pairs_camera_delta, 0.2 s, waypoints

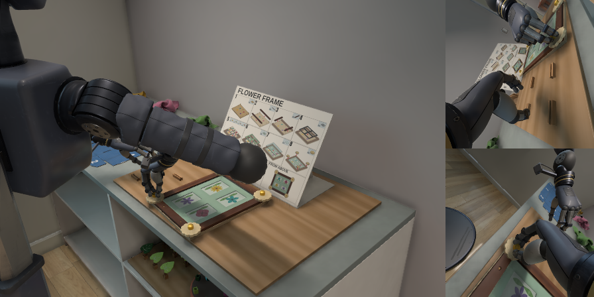R -218 141 1297, 5 90 44, -78 -24 58, 8, tips 14 34 124, 25 58 126, 6 58 125, -10 43 56, -22 42 51. L -278 44 1455, 54 59 60, -82 20 53, 48, tips 15 -15 124, 23 -78 125, 6 -79 125, -10 -40 66, -21 -39 60. Base. Camera 748, -5 -90 -44

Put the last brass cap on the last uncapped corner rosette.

R: position x=+0 y=+0 z=+0 grip=+1 thumb thumb_x=+0 thumb_y=-1 thumb_z=+0 index index_x=+0 index_y=+1 index_z=+0 middle middle_x=+0 middle_y=+1 middle_z=+0 ring ring_x=+0 ring_y=+0 ring_z=+0 little little_x=+0 little_y=+0 little_z=+0 | L: position x=+0 y=+0 z=+0 grip=+1 thumb thumb_x=+1 thumb_y=+1 thumb_z=+0 index index_x=+0 index_y=-1 index_z=+0 middle middle_x=+0 middle_y=+0 middle_z=+0 ring ring_x=+0 ring_y=+0 ring_z=+0 little little_x=+0 little_y=+0 little_z=+0 | base forward=+0 left=+0 turn_left=+0.0
